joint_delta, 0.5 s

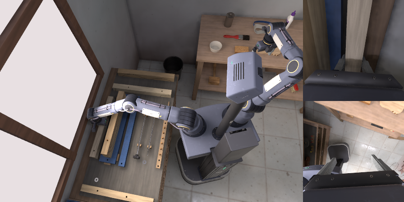R joints 9 -1 -4 98 -20 79 -10, 355 -369 401, 0 0 -100, 0 -100 0, 110. L joints 60 66 -38 34 30 67 78, 270 781 56, 0 -1 -100, 38 92 -1, 44. Torso joints 595. Base. Camera -368 391 1517, 46 -1 -89, -20 -98 -9

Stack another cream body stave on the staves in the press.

R500500500500500499500500 L480434491529484539497490 B500500500
